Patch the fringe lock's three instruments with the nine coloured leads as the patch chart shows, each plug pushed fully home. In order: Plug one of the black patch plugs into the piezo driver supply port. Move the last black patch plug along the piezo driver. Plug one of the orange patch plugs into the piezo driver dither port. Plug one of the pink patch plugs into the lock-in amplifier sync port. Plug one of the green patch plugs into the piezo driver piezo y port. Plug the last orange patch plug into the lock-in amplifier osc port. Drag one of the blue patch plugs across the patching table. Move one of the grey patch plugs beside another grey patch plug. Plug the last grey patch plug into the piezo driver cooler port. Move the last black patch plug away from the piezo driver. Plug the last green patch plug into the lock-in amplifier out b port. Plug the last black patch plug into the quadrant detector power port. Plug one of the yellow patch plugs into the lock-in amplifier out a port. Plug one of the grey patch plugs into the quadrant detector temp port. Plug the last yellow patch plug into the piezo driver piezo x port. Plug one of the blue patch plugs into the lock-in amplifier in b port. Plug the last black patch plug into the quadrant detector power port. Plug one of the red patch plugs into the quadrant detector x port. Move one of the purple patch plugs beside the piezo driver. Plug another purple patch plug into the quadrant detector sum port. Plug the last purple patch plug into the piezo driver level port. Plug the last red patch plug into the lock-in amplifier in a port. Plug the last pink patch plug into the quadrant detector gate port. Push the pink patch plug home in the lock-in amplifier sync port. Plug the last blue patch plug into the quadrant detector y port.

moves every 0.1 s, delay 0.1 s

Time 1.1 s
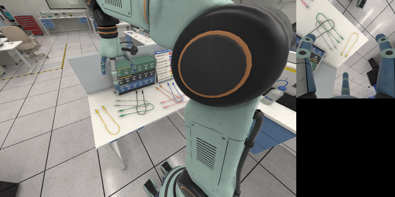C544 R467558346500600499421500439142t500418647i571541647m429541647e523513282 E462544

hold
B500499500
B501496499
B503492497
B505488496
B506485495
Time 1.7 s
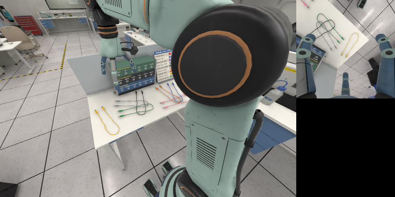C544 R467558346500600500421500439142t500418647i571541647m429541647e524513284 E462544

B507481495
B509478493
B510475492
B511472491
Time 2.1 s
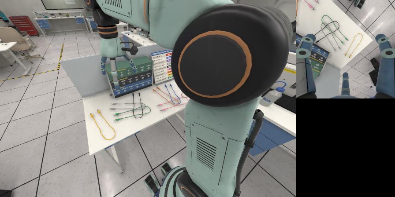C544 R467558346500600500421500439142t500418647i571541647m429541647e524513284 E462544

B512469491
B513467490
B513465490
B513464489
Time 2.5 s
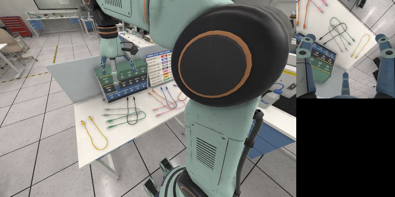C544 R467558346500600500421500439142t500418647i571541647m429541647e525513284 E462544

B514463488
B515461488
B514462489
B514461488
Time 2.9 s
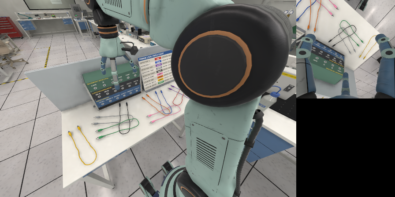C544 R467558346500600500421500439142t500418647i571541647m429541647e525513284 E462544

B514462488
B515462488
B514464489
B513466490
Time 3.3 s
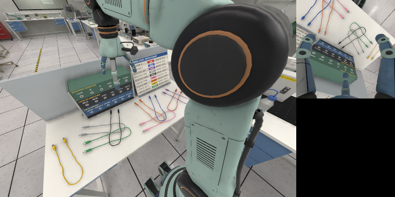C544 R467558346500600499421500439142t500418647i571541647m429541647e524513284 E462544

B512468491
B511470491
B510473491
B510476492
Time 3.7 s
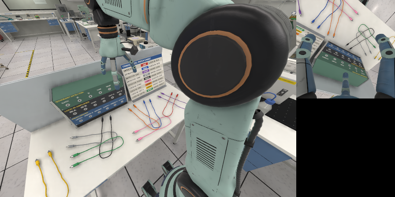C544 R467558346500600499421500439142t500418647i571541647m429541647e524513283 E462544

B509479493
B507482495
B505485496
B504489497
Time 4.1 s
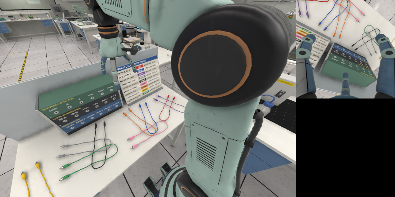C544 R467558346500600499421500439142t500418647i571541647m429541647e524513283 E462544

B503493498
hold
hold
hold
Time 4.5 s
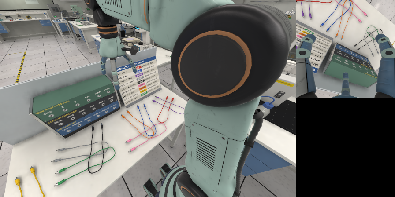C544 R467558346500600499421500439142t500418647i571541647m429541647e523513282 E462544

hold
hold
R504501496506496497500
R508502490513492494500
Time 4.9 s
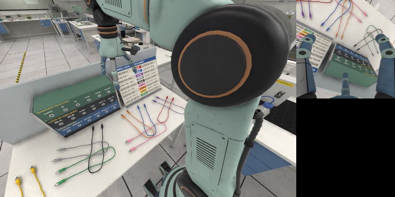C544 R467558346501600501421501438142t500418647i571541647m429541647e524513281 E462544

R510503486520488493500
R508505488524483492500
R498509492525478491500
R486513496524476491500
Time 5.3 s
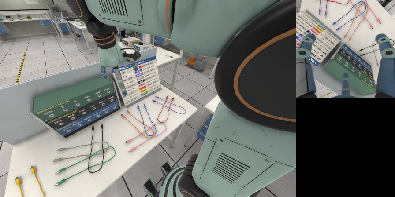C544 R470560342508594532438530428142t500418647i571541647m429541647e536509270 E462544

R470517498522474491500
R458520497520473492500
R452522493516474493500
R450524489513475494500
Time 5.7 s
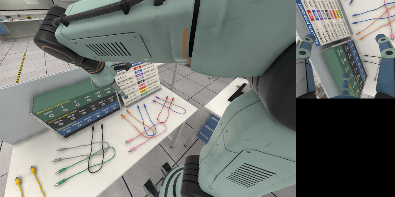C544 R456568341501578562474560425142t500418647i571541647m429541647e536509271 E462544

R450525486511477494500
R452525483509478495500
R454525481507479495500
R458523481506481496500
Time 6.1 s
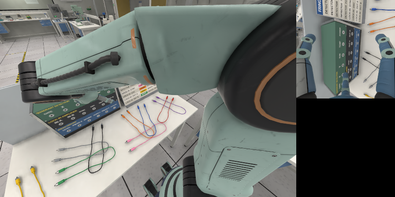C544 R434578334484568571506573432142t500418647i571541647m429541647e525511274 E462544

R466519484505485497500
R474515488503488497500
R486509494501493499500
R496503499
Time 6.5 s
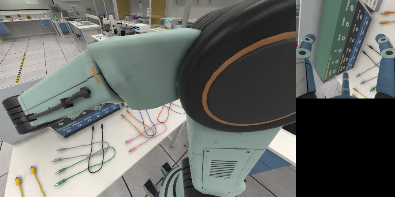C544 R421585328473565571524576440142t500418647i571541647m429541647e518513274 E462544

hold
R500500501500500500500
Rt500503499i498499499m502499499
R500500500t500508502i490494503m510494503
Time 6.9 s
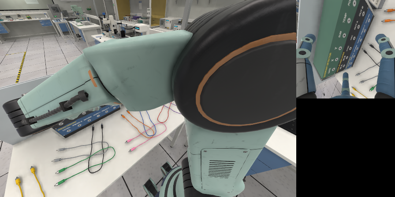C544 R420586328472565571524576440142t500418647i571541647m429541647e518513274 E462544

Rt500528507i481489505m519489505
Rt500528507i481489505m519489505
Rt500529504i481489503m519489503
Rt500533498i481489501m519489501
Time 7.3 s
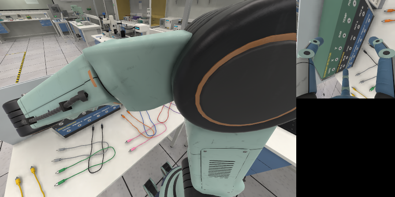C544 R420586328472565571524576440103t500444653i553531651m447531651e518513274 E462544

Rt500534494i481489500m519489500
Rt500534489i481489498m519489498
Rt500532485i481489497m519489497
Rt500529481i482490495m518490495
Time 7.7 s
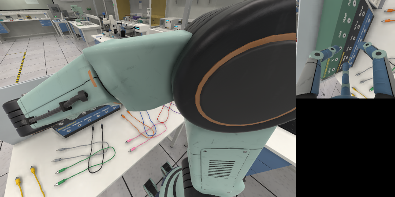C544 R420586328472565571524576440043t500485646i531518651m469518651e518513274 E462544

Rt500526478i486492496m514492496
Rt500521480
Rt500517483
Rt500514485
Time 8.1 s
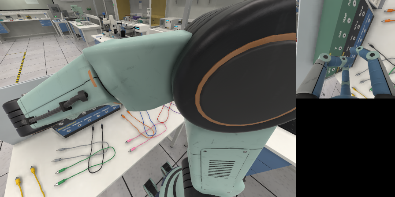C544 R420586328472565571524576440019t500516621i516509647m484509647e518513274 E462544

R500503500t500509484
R500508500t500505490e500508500
R500514500t500501494e501516500
R501519500t500500496e501521501
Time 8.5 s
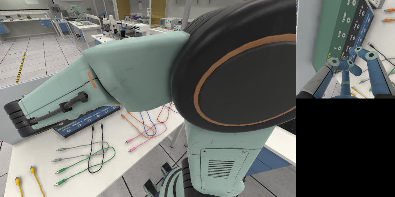C544 R420586328472565571524576440026t500528605i515509647m485509647e518514274 E462544

R500522500t500499496e499521501
R499528501t500500496e497521502
R499525500t500500497e498520502
R500521500e500519502
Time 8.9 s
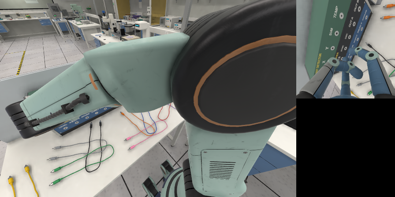C544 R420588327472565571524576440025t500527600i515509647m485509647e518514275 E462544

R501518500e501519502
R500520501e500520502
R499521500t500500501e499520503
R500521500e500520503
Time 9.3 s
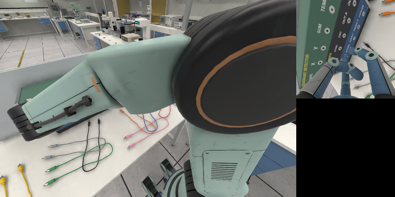C544 R421588327472565571524576440026t500528599i515509647m485509647e518514274 E462544

R500520501t500500502e500521503
R500521501t500500502e500522504
R499521500t500501502e500522504
R499520500e500522504
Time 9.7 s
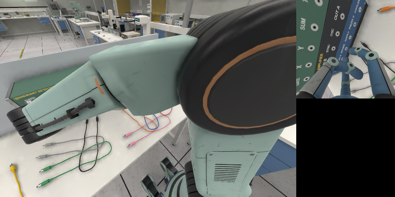C544 R422588325472565571524576440026t500528601i515509647m485509647e520514274 E462544

R500519500e501522504
R500519500e502522505
R500520500e501523505
R500520500e501522505
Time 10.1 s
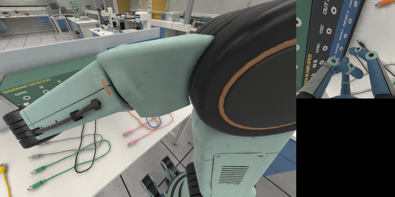C544 R424587322472565571524576440026t500529602i515509647m485509647e522514274 E462544

R501519500e502521505
R501515499e503520505
R501510499e503516503
hold
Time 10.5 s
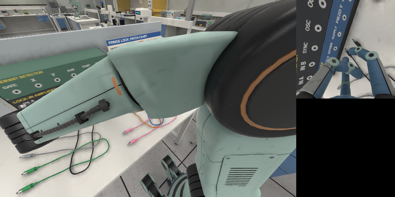C544 R427585319472565571524576440026t500529602i515509647m485509647e526513273 E462544

R500501500
hold
hold
hold
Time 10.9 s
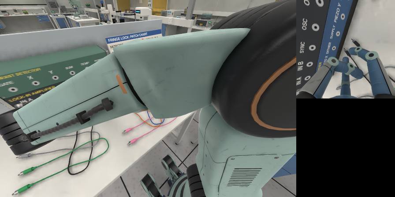C544 R427584319472565571524576440026t500529602i515509647m485509647e526512273 E462544

E501500
E514502
E542507
E573512
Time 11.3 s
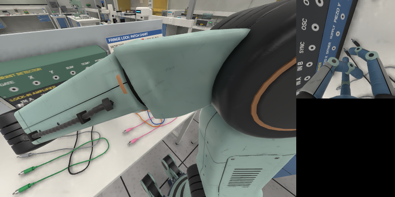C544 R429584321474565572522576439026t500529602i515509647m485509647e527512272 E464544

E594515
E595515
E575512
hold
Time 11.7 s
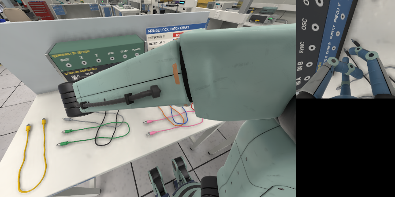C548 R468583341502565576498576435026t500529602i515509647m485509647e541511260 E485548

hold
hold
hold
hold
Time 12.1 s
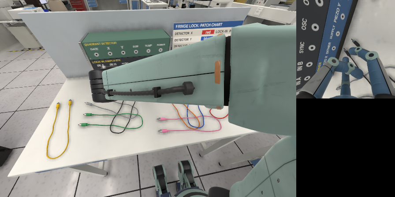C549 R480583344510565576491576436026t500529602i515509647m485509647e544510255 E491549

hold
hold
R500510500
R500520500
R499524500
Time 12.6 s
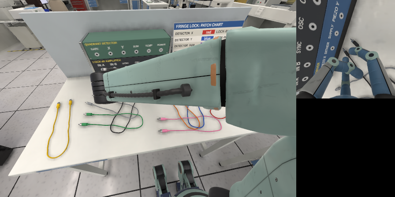C549 R480587344510565576491576436026t500529602i515509647m485509647e542511256 E491549

R499522500
R500513499
hold
hold
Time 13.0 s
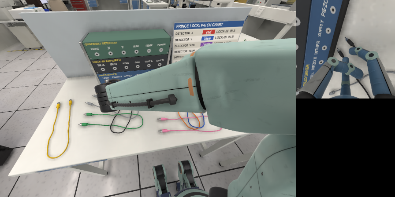C549 R480593344510565576491576436026t500529602i515509647m485509647e540512258 E491549

hold
R503505508500501500500
R506511515
R508516518500502499500
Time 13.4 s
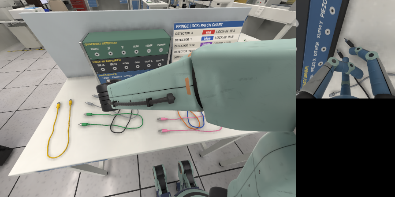C549 R481595347511565575491576436026t500529602i515509647m485509647e539512259 E491549

R507517517
R504517512
R502515507
R501509502
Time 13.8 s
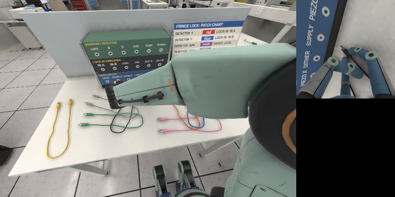C549 R483601353512564576490577436023t500529602i514505645m486504645e535514263 E491549

R500506501500500500500i502506502m498507502
R500505501i503512504m497513504
Ri504517505m496519505
Rt500499499i505520505m495520505
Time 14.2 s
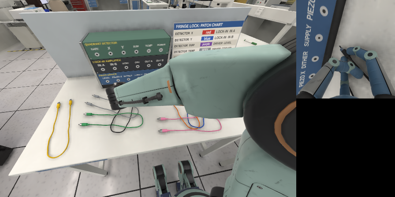C549 R483601353512564576490577437022t500529602i513504645m486504645e535514263 E491549

Ri507521505m493521505
Rt500499499i509522505m492522505
hold
hold
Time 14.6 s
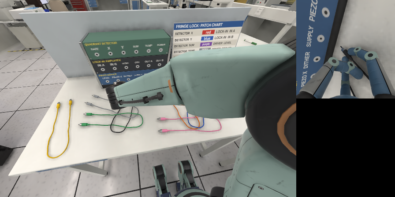C549 R483601353512564576490577437023t500528601i513508646m486507646e535514263 E491549

R499505501496501499500
R499500502491502499500
R498500502487502500500
R498502502485501501500
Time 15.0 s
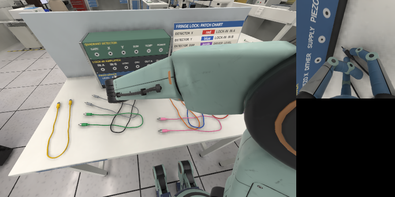C549 R483599353514571569489570430029t500528601i516514648m486513648e535514263 E491549

R498503502485500502500
R498504502485498504500
R498508501488497504500
R498513500t500501502i495488496m499488497
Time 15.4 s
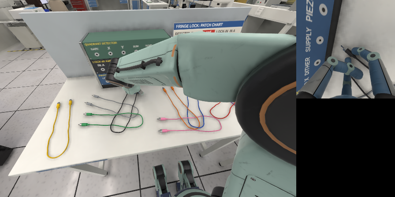C549 R482599354509584554488555417032t500528601i518515649m486516648e535515265 E491549

R498515500497499501500i492483493m499484495
Ri490482491m500484494
Ri491490494m498489497
Ri496501500m498501503
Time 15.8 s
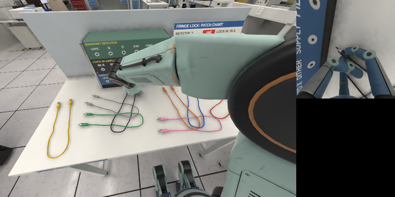C549 R482603354508585552488553416021t500529603i510496641m485497642e535515266 E491549

Ri500514506m501512505
Rt500500499i506520507m501516505
Ri510523507m499517506
Ri510523506m497519505
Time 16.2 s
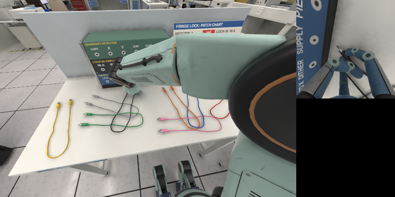C549 R482602354508585553488553416021t500529602i510504644m485502646e535515266 E491549

Ri510523505m495520505
R500503498i511522505m493521504
R500498498i512521505m492522504
R498498498i514518505m493521503
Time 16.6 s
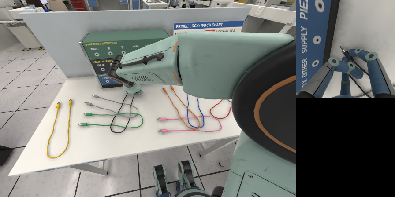C549 R482600354508585553488553416030t500529602i513515647m484513648e536515265 E491549

R495504498t500499499i514509504m494515501
R494510498
R496514498t500499499i496489498m501488498
R499516500i491484496m502482497
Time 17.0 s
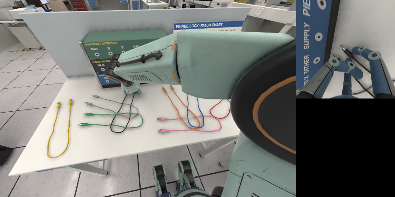C549 R480600353508585552488553416029t500528601i519509647m485512646e535515266 E491549

R499516502i492485496m503482498
R499511503i491491497m502485499
Rt500501501i495504502m501497502
Rt500501502i498515505m500511505
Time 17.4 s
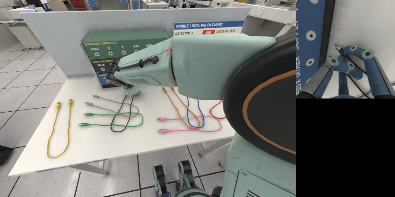C549 R480603354508585552488553416021t500528601i511495643m486493644e534516266 E491549

hold
R500504500i502512503m501514502
Rt500500498i479501489m522503490
hold
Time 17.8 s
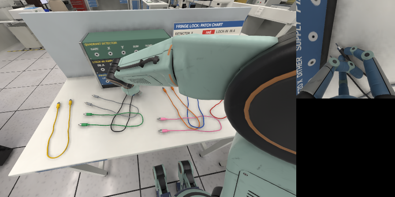C549 R480603354508585553488553416018t500529602i510498643m488496644e534516266 E491549

Rt500499498i480501490
Ri481502491m520503492
hold
Rt500500501
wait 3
R500502500
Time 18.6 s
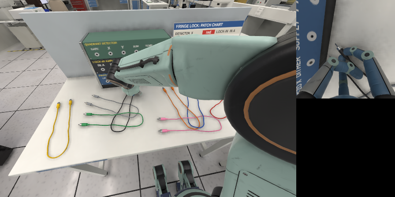C549 R480603354508585553488553416018t500528601i510497643m488496643e534516266 E491549

R500499500
R500496499
R500493499
R500489500
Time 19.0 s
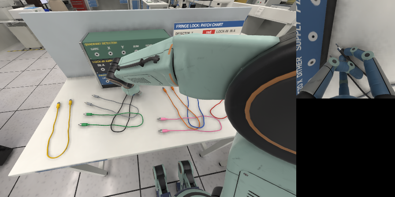C549 R480602353508585552488553416017t500528601i510500644m488499645e535515266 E491549

R501484499500499500500
R507472495499493500500
R513462492498486500500
R517471496499482500500
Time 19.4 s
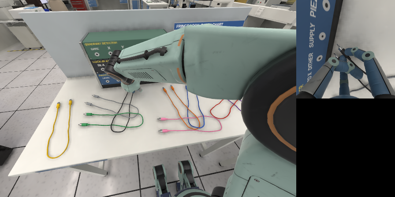C549 R482592352504585552494552415017t500528601i510501644m488500645e541512260 E491549

R516490504500481500500
R508506511500488500500
R502513514500495500500
R499510510
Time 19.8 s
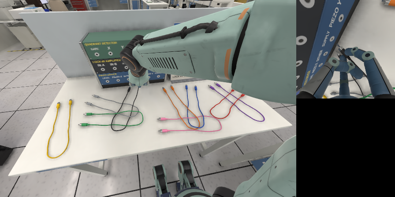C549 R487589354493586551512551415017t500528601i510501644m488500645e544511258 E491549

hold
hold
hold
hold
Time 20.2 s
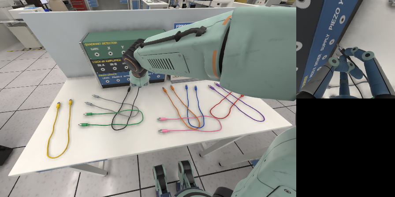C549 R487591356492586551513551415017t500528601i510501644m488500645e544511259 E491549

R500500501502496501500
R500500503504492501500
R500500505504492501500
R500501506503494500500
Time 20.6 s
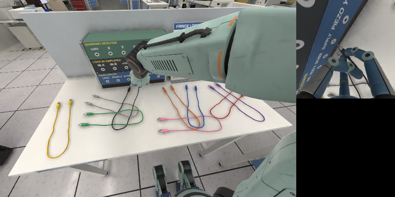C549 R486590357487583554519555419017t500528601i510501644m488500645e545511258 E491549

R500501506502496500500
R499500504
R499500504
R499500505
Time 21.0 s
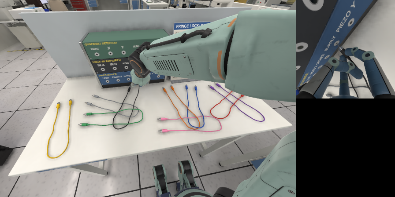C549 R486591359485583554522556420017t500528601i510501644m488500645e544511258 E491549

R499500507
R499500508
R499500507
hold
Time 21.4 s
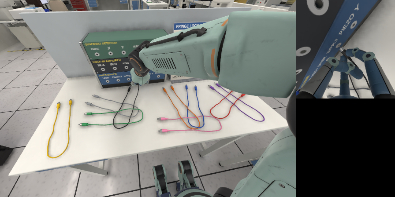C549 R486591362485583554522556420018t500528601i509505644m487503646e543512260 E491549

hold
R500501503
Rt500500499i490493494m510498497
Ri485491489m518494489
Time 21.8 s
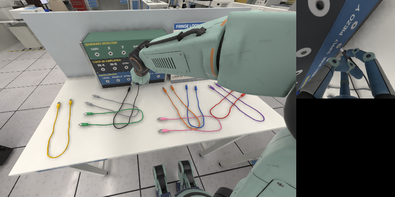C549 R486591362485583554522556420018t500528601i508505645m487503646e543512260 E491549

Rt500500499
Rm519494489
Rm518495490
Rt500500501i486493491
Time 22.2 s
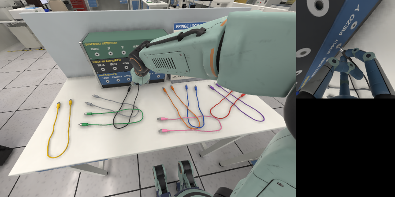C549 R486591362485583554522556420017t500528600i508504643m487502646e543512260 E491549

hold
hold
hold
hold
hold
